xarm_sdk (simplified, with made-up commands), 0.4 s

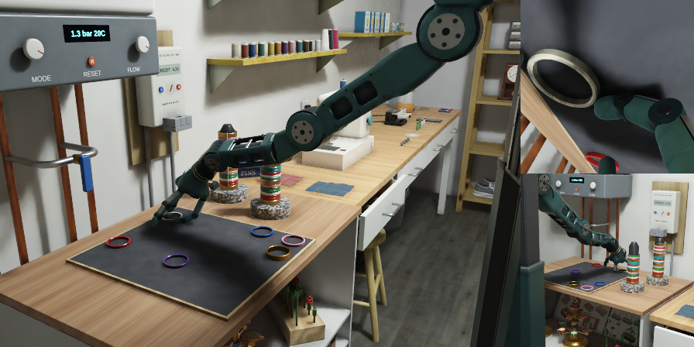R 715 -157 14, 41 18 -89, -56 82 -10, 95, tips 0 -81 152, -2 -1 144, -73 42 153. Base. Camera 224 960 523, 21 -93 -30, -98 -22 0
arm.set_servo_cartesian([714.6, -156.7, 14.1, -173.7, 26.1, -143.0])
arm.set_gripper_position(546)
arm.move_thumb(0.0, -80.7, 152.2)
arm.move_index(-2.4, -1.4, 144.1)
arm.move_middle(-72.8, 42.0, 152.6)
base.move(0.0, 0.0, 0.0)

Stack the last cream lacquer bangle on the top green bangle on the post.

arm.set_servo_cartesian([714.4, -156.9, 13.8, -173.8, 26.1, -143.0])
arm.set_gripper_position(421)
arm.move_thumb(0.0, -61.5, 151.8)
arm.move_index(-2.6, -1.7, 143.9)
arm.move_middle(-72.7, 42.0, 152.6)
base.move(-0.1, 0.0, 0.0)
